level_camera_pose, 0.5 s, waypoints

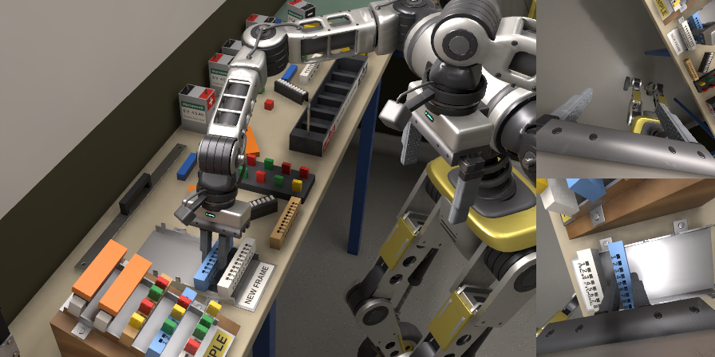R -100 837 779, -8 98 -20, -93 0 36, 19. L 205 514 608, 0 100 0, -32 0 95, 110. Base. Camera 1735, 0 64 77, 100 0 0
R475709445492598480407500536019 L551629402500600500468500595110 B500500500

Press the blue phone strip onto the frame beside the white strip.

R475709445492598480407500536038 L551628402
